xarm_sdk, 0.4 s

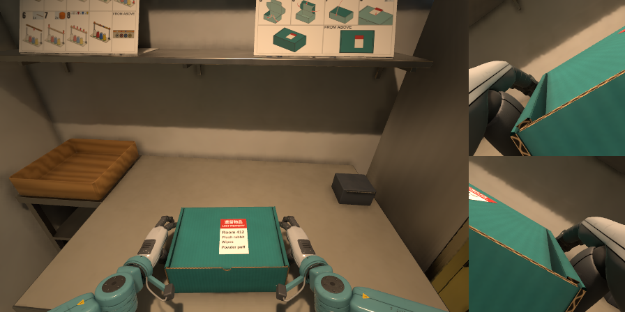R 544 -138 68, 57 22 -79, 82 -6 57, 96, tips 11 -10 123, 20 98 126, 4 107 126. L 546 177 66, 57 -22 -79, -82 -7 -57, 96, tips 14 10 122, 21 -96 127, 4 -107 125. Base. Head 0 32. Camera 130 1 616, 85 0 -52, 0 -100 0
right.set_servo_cartesian([543.7, -137.7, 68.1, 144.4, -12.4, 94.3])
right.set_gripper_position(850)
right.move_thumb(10.8, -10.3, 122.6)
right.move_index(20.0, 98.0, 126.0)
right.move_middle(3.8, 106.5, 125.8)
left.set_servo_cartesian([545.9, 177.3, 65.5, -144.2, -12.7, -94.3])
left.set_gripper_position(850)
left.move_thumb(13.9, 9.9, 121.6)
left.move_index(20.7, -95.5, 126.7)
left.move_middle(4.1, -106.8, 125.4)
base.move(0.0, 0.0, 0.0)
head.move(0.0, 31.5)

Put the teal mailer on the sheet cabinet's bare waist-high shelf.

right.set_servo_cartesian([542.5, -129.9, 69.9, 144.2, -12.9, 95.4])
right.set_gripper_position(720)
right.move_thumb(18.9, -7.4, 122.4)
right.move_index(25.0, 91.6, 127.0)
right.move_middle(3.8, 106.7, 125.7)
left.set_servo_cartesian([544.1, 168.3, 66.5, -144.3, -13.0, -95.7])
left.set_gripper_position(821)
left.move_thumb(19.9, 7.7, 122.9)
left.move_index(26.7, -93.5, 126.9)
left.move_middle(4.1, -106.1, 125.0)
base.move(-19.3, 1.5, -0.5)
head.move(-0.1, 31.5)
